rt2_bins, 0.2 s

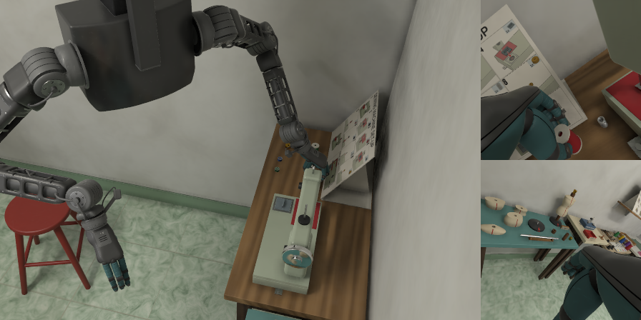R 373 -258 269, 0 0 -100, 100 -1 0, 96, tips 15 -12 123, 21 106 124, 4 106 125, -13 107 122. L 231 557 70, 1 0 -100, -71 -71 -1, 24, tips 15 -27 124, 24 -65 125, 6 -67 125, -10 -41 58. Base. Camera 1165 -375 1355, -62 39 -68, 52 85 2

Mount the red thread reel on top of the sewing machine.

0 128 128 128 128 128 128 0 128 128 128 128 128 128 128 128 128 128 128 128 142 126 160 128 128 128 230 128 128 128 128 128 128 128 128 128 128 128 128 128 128 128
